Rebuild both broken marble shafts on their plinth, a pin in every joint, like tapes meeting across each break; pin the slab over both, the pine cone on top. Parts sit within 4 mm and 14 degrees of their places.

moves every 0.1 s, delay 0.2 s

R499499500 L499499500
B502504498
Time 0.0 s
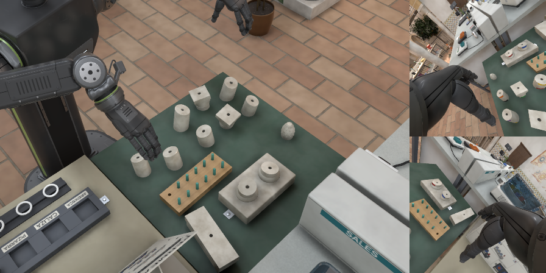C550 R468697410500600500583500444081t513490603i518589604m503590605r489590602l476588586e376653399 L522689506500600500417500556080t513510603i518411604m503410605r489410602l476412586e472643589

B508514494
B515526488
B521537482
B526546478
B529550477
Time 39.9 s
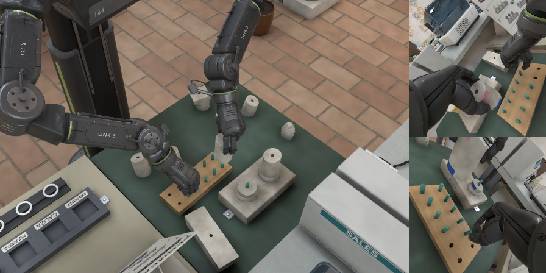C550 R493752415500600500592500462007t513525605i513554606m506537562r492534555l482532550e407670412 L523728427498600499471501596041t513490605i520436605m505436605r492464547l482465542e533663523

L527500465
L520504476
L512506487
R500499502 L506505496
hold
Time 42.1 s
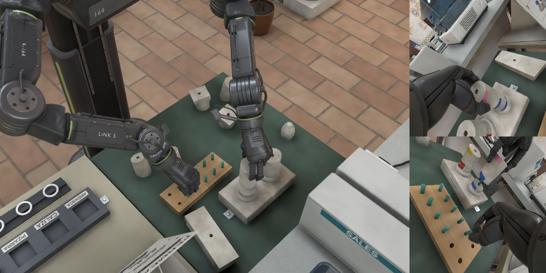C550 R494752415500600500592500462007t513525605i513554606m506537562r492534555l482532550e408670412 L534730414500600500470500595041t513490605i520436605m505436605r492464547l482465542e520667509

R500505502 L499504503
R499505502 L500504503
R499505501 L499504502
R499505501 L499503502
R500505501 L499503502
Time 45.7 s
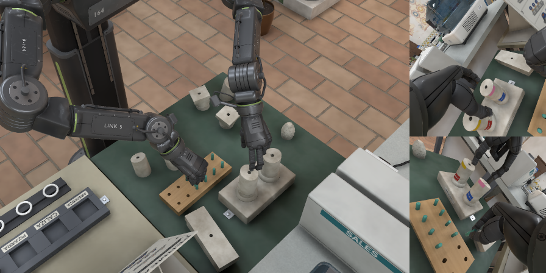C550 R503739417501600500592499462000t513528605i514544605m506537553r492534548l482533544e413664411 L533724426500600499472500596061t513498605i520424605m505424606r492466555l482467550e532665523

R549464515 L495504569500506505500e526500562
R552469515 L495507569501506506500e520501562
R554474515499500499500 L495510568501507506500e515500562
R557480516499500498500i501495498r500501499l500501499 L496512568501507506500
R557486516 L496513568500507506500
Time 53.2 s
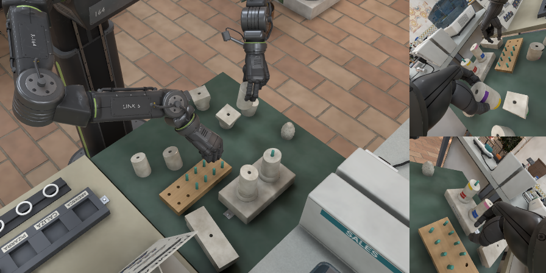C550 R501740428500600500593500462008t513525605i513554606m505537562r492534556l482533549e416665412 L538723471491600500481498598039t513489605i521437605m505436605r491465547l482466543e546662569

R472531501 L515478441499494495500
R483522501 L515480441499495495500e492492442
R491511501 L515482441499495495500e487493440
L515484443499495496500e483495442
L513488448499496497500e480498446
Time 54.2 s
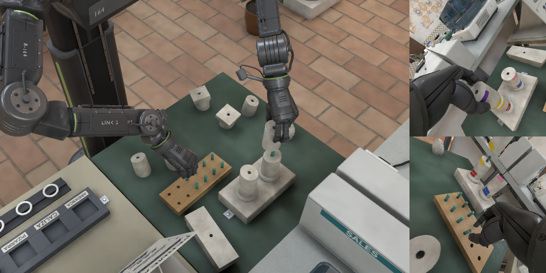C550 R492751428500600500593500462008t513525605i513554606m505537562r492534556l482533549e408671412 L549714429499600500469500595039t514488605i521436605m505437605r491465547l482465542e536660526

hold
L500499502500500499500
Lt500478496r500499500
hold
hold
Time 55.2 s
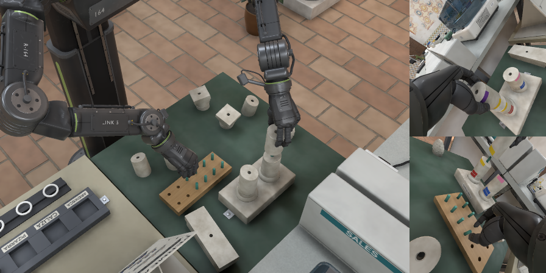C550 R492751428500600500593500462008t513525605i513554606m505537562r492534556l482533549e408671412 L550715429500600500469500595039t513489605i521437605m505437605r492464547l482465542e535660526

hold
Lt502477495
R500501501 L500499502500499501500
R500502502 L501500502500499502500
R500503502 L501502502500499502500
R499504502 L500503502
R499505501 L499504502
R499506501 L499505502
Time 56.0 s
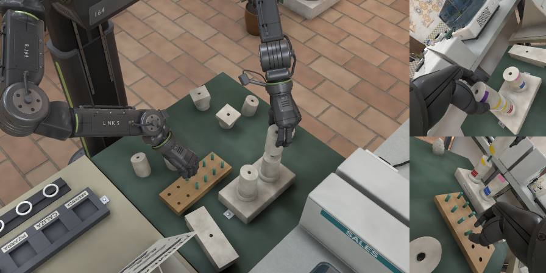C550 R492753428500600500593500462008t513525605i513554606m505537562r492534556l482533549e409672413 L550716429498600500468500595039t513489605i521436605m505437605r492464547l482465542e535661525

R500506501 L499505502
R500506501 L499505502
R500506501 L499505502
R499506501 L499504502
L499504501
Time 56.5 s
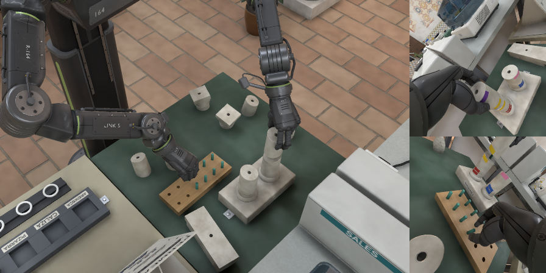C550 R492756428500600500593500462008t513525605i513554606m505537562r492534556l482533549e409674413 L550719429498600500468500595039t513489605i521436605m505436605r492464547l482465542e535662525

L499504501
L499504501
L499504502
L499505502
L499505502
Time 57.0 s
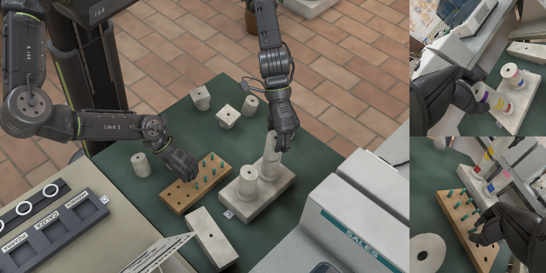C550 R492757428500600500593500462008t513525605i513554606m505537562r492534556l482533549e409675414 L550722429498600500468500595039t513489605i521436605m505436605r492464547l482465542e534664525

L499503502
hold
Lt503477496
hold
hold
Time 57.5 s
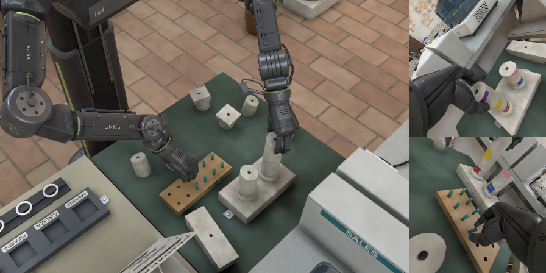C550 R492757428500600500593500462008t513525605i513554606m505537562r492534556l482533549e409674414 L550723429498600500468500595039t513489605i521437605m505437605r492464547l482465542e534665525

hold
Lt502479496i498511498m499509498
R501499501t500503500i500497500 Lt501485498i499507499m500507499
Rt500506500i501494500 Lt500495500i500503500m500502500
Lt500501500i501500500m501500500
Rt500505500i501494500 Lt500501500i500499500m500499500
Rt499505500i500494500 L499501502t500501500i500498500m500498500
Rt500503500i500496500 Lt500502500i500497500m500497500
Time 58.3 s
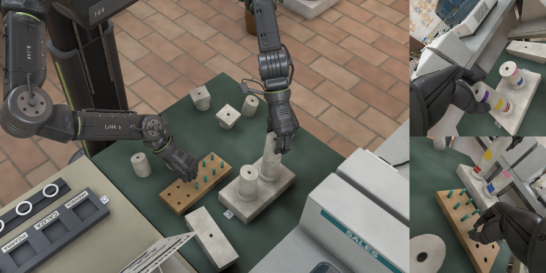C550 R493757428500600500593500462001t513530605i514549606m505537562r492534556l482533549e409675414 L550723429498600500468500595042t514491605i521435606m506436606r492464547l482465542e534665525

Rt501505498i501495498r500500499 Lt500505500i500494500m500494500r500501501l500501501
R499500501t502510496i502491496m500500497r500500497l500500498 Lt500507500i499491500m500491500l501502502
Rt501510496l501500498 Lt499505500r500501504l500501503
Rt501511496i502489496 Lt499502500l501502504
R500498501m500500497r500500498l501501498 L499497501r500501506l500501505
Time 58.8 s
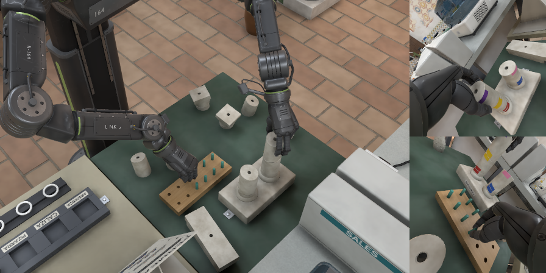C550 R492757428500600500593500462000t513531604i514547606m505537560r492534553l482533548e409675414 L550724429498600500468500595058t513497605i520426606m506426606r492465548l482466544e534665525

R500493501t501510497r500500498l500500498 L499488501
R500485501 L499478502i500499500m500499500r500501504
R503477500m500500497r500500498l500500498e503485496 L496470503r500500502l501500501
R509470499t501509498i500491497r500500498 L490468506l501500501
R518461495t502506498i500494498 L477475511499501499500r500500501e510483513
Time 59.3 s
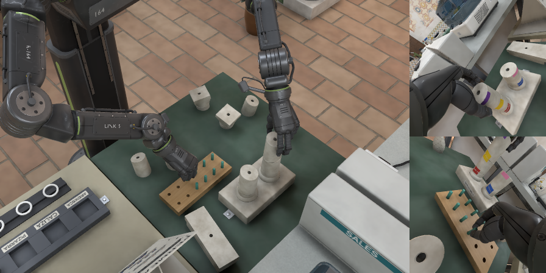C550 R493754428500600500593500462000t512532604i515547606m505537557r492534551l482533546e409672413 L550719429498600500468500595060t513497605i520425606m506425606r492466554l482467549e535662526

R526454493i500494498r500501499 L462487517499501498500
R532450490499500499500t502506498m500500501r500501500l500500501 L449500522499501497500
R536450489m500500502r500501501e524472500 L440510524499502496500
R540453487e529474503 L437518523499502495500
R543456486500500499500e531475505 L436523522499503495500
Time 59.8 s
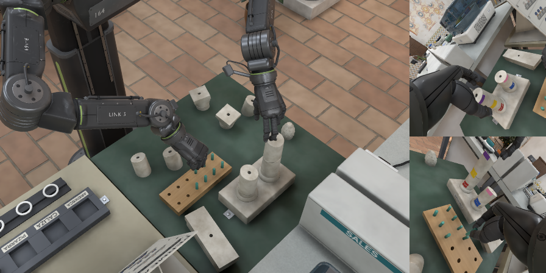C550 R502736424501600500593499462000t513531605i514547606m505537555r492534549l482534545e415662411 L536712435502600498469502595060t513497605i520424606m506424606r492466556l482467550e540658533

R547462485500500498500e534482508 L436528520499503495500
R550469484e538486512 L437531518499503495500
R549481485 L439533516498502495500
R544494486499501499500 L440534514498502495500
R531506490t502508498i501492498 L441538512498502495500
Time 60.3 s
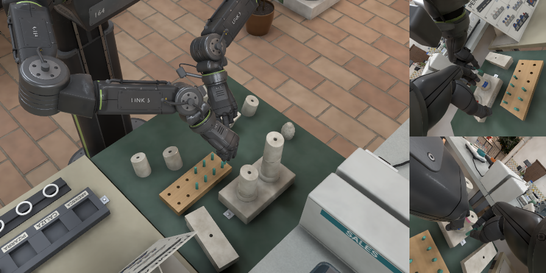C550 R522719418502600500593498462000t513531605i514547606m505537557r492535550l482534546e430653415 L509723443510599496473507596060t513497605i520424606m506424606r492466556l482467550e537666530

R518512494t502509497i501491497m500500499r500500499l500500499 L443539510499502495500
R508510498t502510497m500500498 L449540506499502496500
R502506500499500499500t502511497i502489496r500501498l500501498 L456538503e472529482
Rt501511497m500500498 L469532501499501498500e477522486
R499500501m500500498r500501498 L480524500
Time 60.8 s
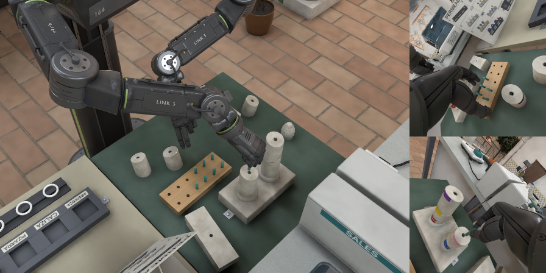C550 R534722414502600499592498462000t513531605i513547606m505537555r492535549l482534544e438657419 L484742447517598493476511597060t513497605i520424606m506424606r492466556l482467550e526681522

L490514500
hold
hold
hold
hold
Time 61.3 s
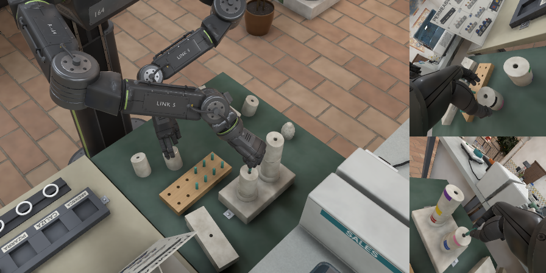C550 R533722414503600499592497462000t513532605i514547606m506537553r492536547l482535543e438657419 L479749447518598493477512597060t513497605i520424606m506424606r492466556l482467550e521685520

R499500502501500499500 L501500501
R498502502502499498500 L502502501
R498504502 L502504501
R498505502 L501505501
R499505502 L501506501
R500506502 L501506501
R500506502 L501506501
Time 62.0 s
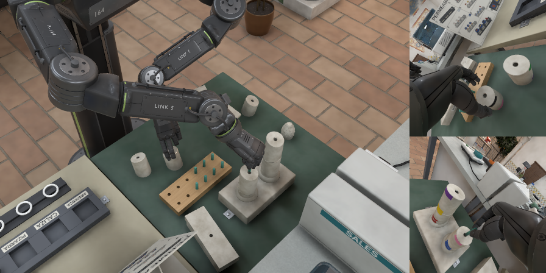C550 R533724414505600501593496462000t513532605i514547606m506537553r492536547l482535543e437658419 L480750447518598493477512597060t513497605i520424606m506424606r492466556l482467550e521686520

R500506501 L501506501
R499505501 L501506500
R499506501 L501506500
R499506501 L500506500
R499506502 L501506501
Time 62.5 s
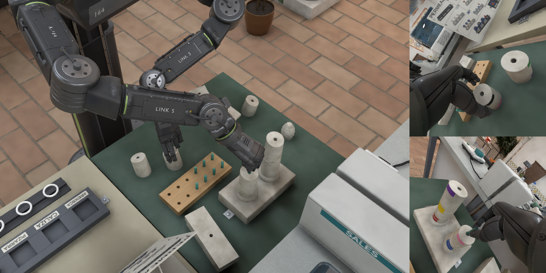C550 R533727414505600501593496462000t513532605i514547606m506537553r492536547l482535543e438660419 L480753447518598493477511597060t513497605i520424606m506424606r492466556l482467550e520688521

R499506502 L501506501
R499505501 L501506501
R500503501 L501506501
L501506500
hold
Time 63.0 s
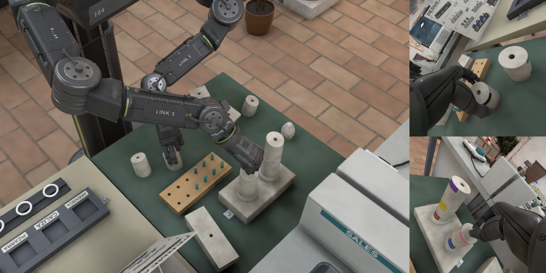C550 R533729414505600501593496463000t513532605i514547606m506537553r492536547l482535543e438662420 L481756447518598493477511597060t513497605i520424606m506424606r492466556l482467550e520689521

hold
R499500501
hold
hold
Rt501505498i501495498 Lt500497500i500504500m500505500
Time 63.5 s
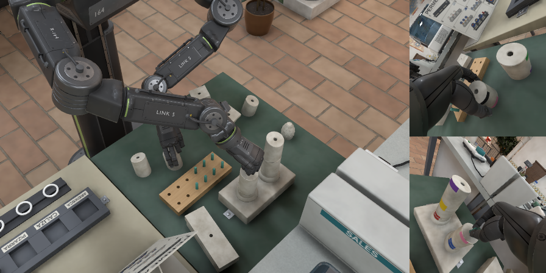C550 R533730414505600501593496462000t513532605i514547606m506537553r492536547l482535543e438662420 L481758446518598493477512597060t513497605i520424606m506424606r492466556l482467550e519690521

Rt500499500i500499500
Ri500501500 Li500504500m500505500
Rt500499500i500502500 Lt500497500i500504500m500505500
Rt500498500i500502500 Li500504500m500505500
Rt500497500i499503500 Lt500497500i500504500m500505500
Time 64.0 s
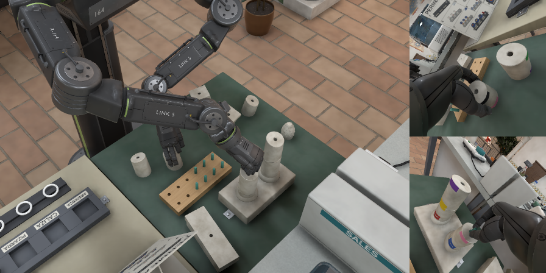C550 R533730414505600501593496462001t513530605i514549606m506537553r492536547l482535543e438662420 L481758446518598493477512597052t513494605i520429606m506430606r492466556l482467550e519690521

Rt500495500i499505500m500500502r500500501l500500501 Lt500497500i500505500m500506500
Ri499504499m500499506r500497503l500500503 Lt500497500i500505500m500506500
Rt500498499i499502499r500498505l500499503 Lt500497500i500505500m500501500
Rm500500503r500499503l501497503 Lt500501500i500506500
Rm500500502r500500502l501498503 Lt500498500i500502500m500503499
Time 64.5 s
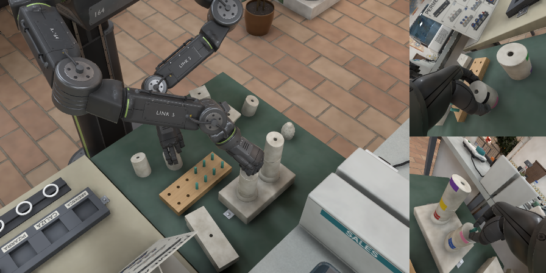C550 R533730414505600501593496462007t513525605i513553605m506536558r492534550l482535546e438662420 L481757446518598493477512597043t513491605i520435606m505436606r492466556l482467550e519690521

Rm500500502r500500502l500499503 Lt501489499i499505499m500508498r500500498l500500499
Rr500499502 Lt501480497i499508498m499511497l500500498
Rm500500502r500500502l500500501 Lt502478496i499510498m499511497r500500497
R499494501t500499500i500501500m500500502r500500502l500500501 L499494501t502477496i499511498m500512497l501500498
R499486501 L500485501i499512498r500500498l501499498e506489498
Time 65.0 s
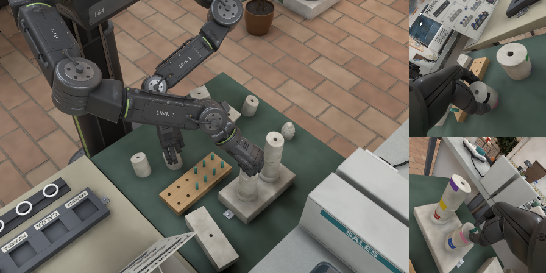C550 R533730414505600501593496462007t513525604i513554605m506536561r492533554l482532549e438662420 L481758446518598493477511597040t513489605i520437605m505437605r492466553l482467548e519690521

R494481500 L503470501500500501500r500500498e512481498
R485482497e487486492 L509456501501500502500t500477495r500500498l500500498e518473500
R471490494500500501500 L518447499501500503500e524468505
R456500492 L529444497502500503500m499512496r500500498l500500498e527464510
R446511495500501502500 L539447493502499504500e527462513
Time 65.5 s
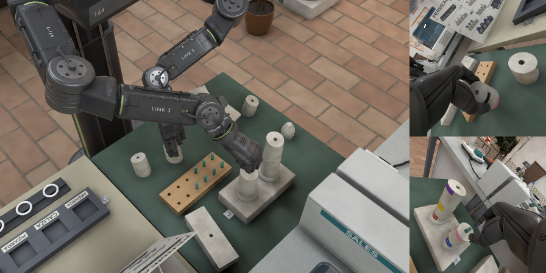C550 R529724413505600500593496463008t513524604i513555605m506536562r492533555l482532550e433657417 L484745446516598493477510597039t513490605i520437606m506438606r492466551l482467546e525682521

R441521501 L547451489502499505500e525463515
R444532510500500503500 L551457485502499505500t502477496r500499498l500499499e521467515
R452541519500500503500 L554462481502499505500e515469510
R464546524 L555466476502499505500e509473504
R476547524500500502500 L555470471501498506500e503477496
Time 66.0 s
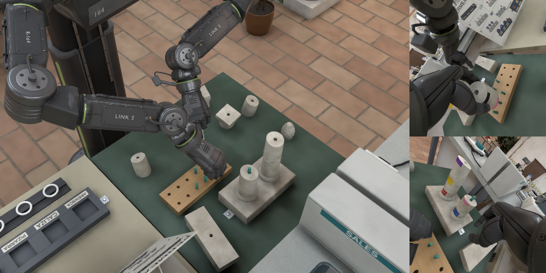C550 R504736415502600500592498462008t513524604i513555605m506536562r492533555l482532550e415660411 L506724440508600497475505597039t513490605i520438606m505438606r492465548l482466544e535667527

R486542520 L552474466501499505500e497481489
R493533513 L550477461501499505500r499499499l500499499
R497522507 L544482458501499504500
R499511504 L537488457
L527496464500499501500
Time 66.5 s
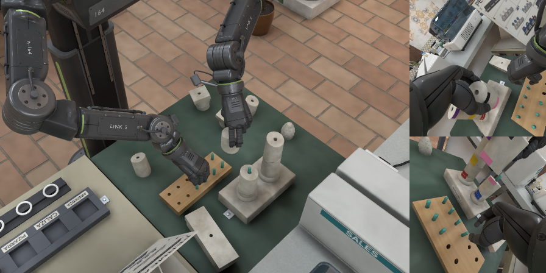C550 R499751421500600500592500462008t513524604i513555605m506536562r492533555l482532550e413671413 L526715425501600500474500596039t513490605i520437606m505438606r491465547l482465543e533659521

L517503474
L508507486
L503505494
hold
hold
